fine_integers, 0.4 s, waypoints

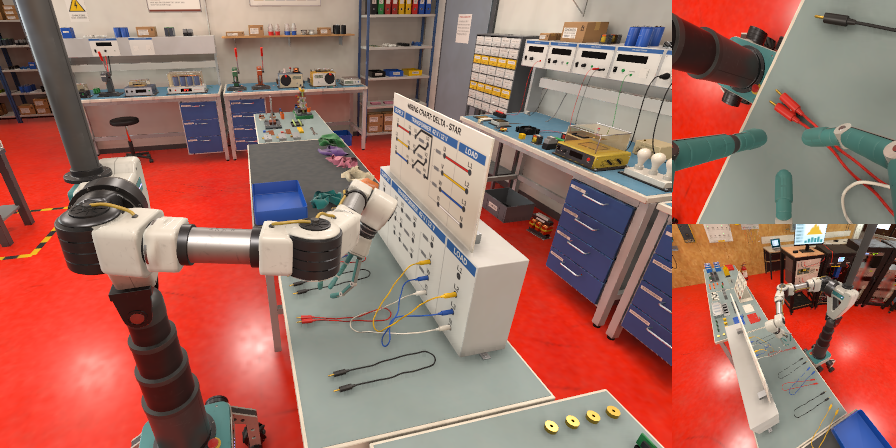R 498 -22 925, -50 5 -87, 86 -11 -50, 35, tips 0 -23 200, 21 12 200, -21 12 199. Base. Camera 285 -882 1619, 24 85 -48, 96 -27 -1
49819,-2202,92459,-20353,-17961,4872,3489,0,-2346,19974,2084,1220,19954,-2080,1183,19945,0,0,0

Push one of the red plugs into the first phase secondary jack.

49063,-1950,91408,-21516,-18948,3422,2462,0,-1746,19774,1484,820,19754,-1480,783,19745,-17,4,-1
